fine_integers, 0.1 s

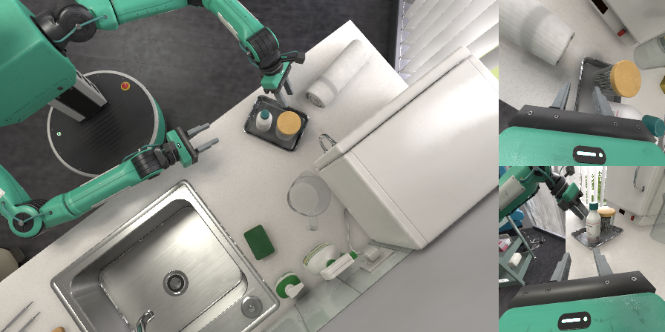R 576 365 86, 13 96 -26, 99 -10 10, 45. L 626 629 68, 60 4 -80, 45 -84 30, 45. Camera 847 305 1162, -11 9 -99, 62 79 0
57567,36519,8592,-14536,-14137,-12215,4497,62609,62881,6774,27303,8102,9350,4488

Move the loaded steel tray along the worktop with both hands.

56699,34785,9826,-13947,-14483,-12187,4497,60168,63157,10273,27303,8087,9321,4488
